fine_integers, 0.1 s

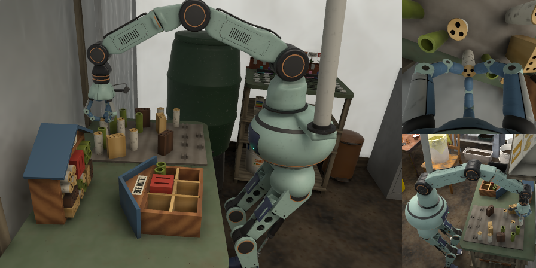R 645 -12 97, 1 0 -100, 17 99 0, 23, tips 0 -20 132, 17 9 133, -17 10 133. Base. Camera 407 1110 581, -11 -90 -43, -99 9 7
64539,-1172,9707,2646,31216,53,2298,0,-1994,13243,1661,918,13278,-1705,958,13279,0,0,0

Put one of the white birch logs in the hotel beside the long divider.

64524,-1103,13739,2647,31214,53,811,0,-1666,13046,1125,629,12932,-1104,658,12879,-13,-7,1
